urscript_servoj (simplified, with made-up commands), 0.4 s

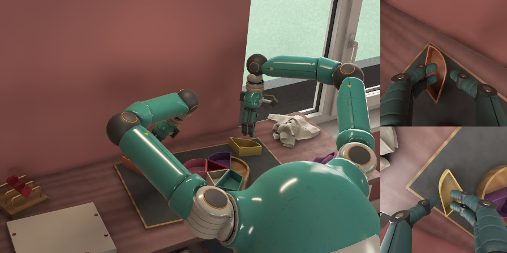R joints 147 69 -108 83 -58 84 87, 585 -217 85, -12 9 -99, -64 76 14, 22, tips 0 -20 145, 12 19 146, -12 18 146. L joints 141 53 -95 94 -101 92 9, 634 142 82, 38 35 -86, 50 -86 -13, 22, tips 0 20 145, 12 -19 147, -12 -19 147. Torso joints 227. Base. Camera -900 895 1211, 74 -43 -52, -48 -87 5
right: servoj([2.5674, 1.1957, -1.8935, 1.4477, -1.0092, 1.4600, 1.5259])
right: rq_move(211)
right: set_thumb([0.000, -0.020, 0.145])
right: set_index([0.012, 0.019, 0.146])
right: set_middle([-0.012, 0.018, 0.146])
left: servoj([2.4578, 0.9198, -1.6562, 1.6468, -1.7629, 1.6047, 0.1536])
left: rq_move(211)
left: set_thumb([0.000, 0.020, 0.145])
left: set_index([0.012, -0.019, 0.147])
left: set_middle([-0.012, -0.019, 0.147])
set_torso([0.227])
set_base([0.000, 0.000, 0.0000])

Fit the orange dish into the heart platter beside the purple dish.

right: rq_move(212)
right: set_thumb([0.000, -0.019, 0.145])
right: set_middle([-0.012, 0.019, 0.146])
left: servoj([2.4264, 0.9199, -1.6681, 1.6642, -1.8046, 1.5710, 0.1708])
left: rq_move(214)
left: set_thumb([0.000, 0.018, 0.145])
left: set_index([0.012, -0.017, 0.147])
left: set_middle([-0.012, -0.017, 0.147])
